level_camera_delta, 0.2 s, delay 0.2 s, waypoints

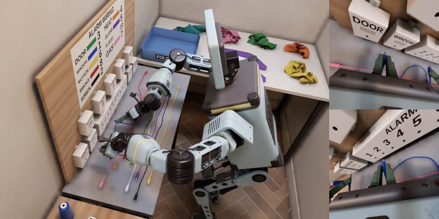R -149 1077 1029, -80 58 -13, 20 47 86, 11. L -204 1072 829, -59 74 32, 22 -23 95, 11. Base. Camera 1975, 6 69 72, 100 -9 0

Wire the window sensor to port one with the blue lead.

R480513475501501500489 L490514529500499500489 B500500500
